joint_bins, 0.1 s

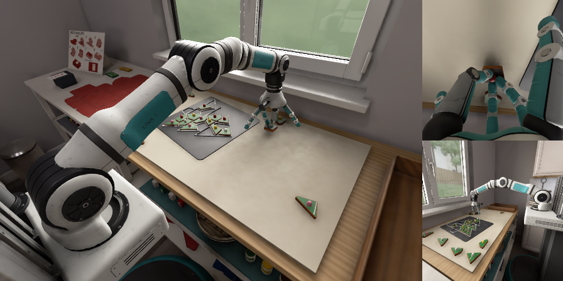R joints 3 64 48 -3 71 -41, 771 -51 61, -6 -5 -100, 78 62 -8, 11, tips 0 -13 147, 104 -34 136, 7 11 147, -9 12 146, -105 -34 136. Torso joints 624. Base. Camera 47 -381 613, 56 53 -63, 64 -76 -7

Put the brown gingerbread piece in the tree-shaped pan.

121 123 135 130 127 158 0 128 128 128 128 128 128 128 128 128 128 128 128 128 128 128 128 128 128 128
